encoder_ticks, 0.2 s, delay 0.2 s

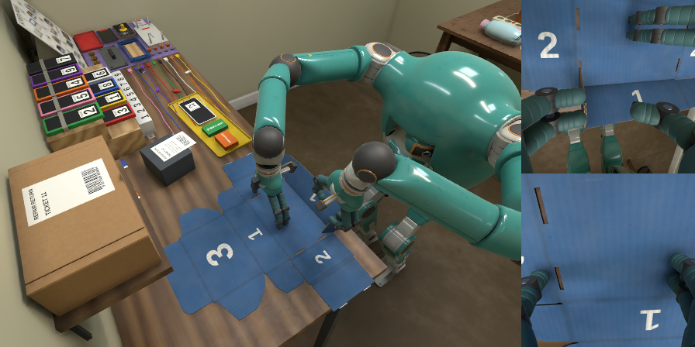R joints 127 43 -83 68 101 -89 -37, 617 -63 17, 0 0 -100, 0 100 0, 121, tips 0 -69 145, 12 69 147, -12 69 147. L joints 121 61 -62 93 -72 88 -28, 542 78 111, 1 -32 -95, -1 -95 32, 39, tips 0 29 129, 12 -28 130, -12 -28 130. Torso joints 315. Base. Camera 905 373 739, -35 -57 -75, -84 54 -2
3492,2532,1102,2827,3193,1037,1632,121,0,-69,145,12,69,147,-12,69,147,3423,2747,1337,3110,1230,3054,1730,39,0,29,129,12,-28,130,-12,-28,130,315,0,0,2048

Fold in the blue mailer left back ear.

3481,2530,1098,2826,3189,1047,1629,106,0,-60,148,12,63,148,-12,66,148,3401,2741,1321,2946,1199,3099,1563,39,0,29,130,12,-28,130,-12,-28,130,314,0,0,2048
